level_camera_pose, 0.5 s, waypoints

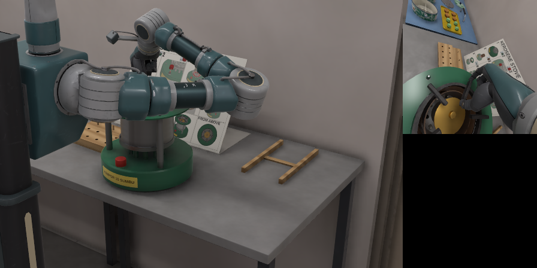R -166 606 1694, 2 100 -4, -31 4 95, 38, tips 16 10 125, 15 80 125, 6 45 62, -10 43 55, -22 42 51. Base. Camera 840, 0 40 91, 100 -1 0
R459651673502600496469504595038t500500500i500500500m500500500r500500500l500500500 B500500500

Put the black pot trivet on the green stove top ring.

R458638670502600496469504595046t499496500i500507500m500499506r500498506l501498505
